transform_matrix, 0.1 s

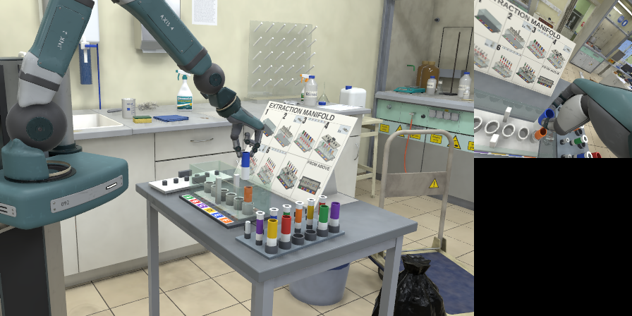R 335 430 181, -12 14 -98, 76 65 0, 7, tips 15 31 124, 16 62 125, 6 44 63. Base. Camera 827 -632 464, -43 87 -25, 89 45 3
matrix: -0.641 0.758 -0.121 0.335 0.744 0.652 0.142 0.430 0.187 0.001 -0.982 0.181; gripper: 0.007; thumb: 0.015 0.031 0.124; index: 0.016 0.062 0.125; middle: 0.006 0.044 0.063
base: 0.000 0.000 0.000

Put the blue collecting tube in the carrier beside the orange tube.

matrix: -0.660 0.741 -0.125 0.317 0.727 0.672 0.139 0.434 0.186 0.001 -0.982 0.149; gripper: 0.000; thumb: 0.016 0.041 0.121; index: 0.017 0.052 0.122
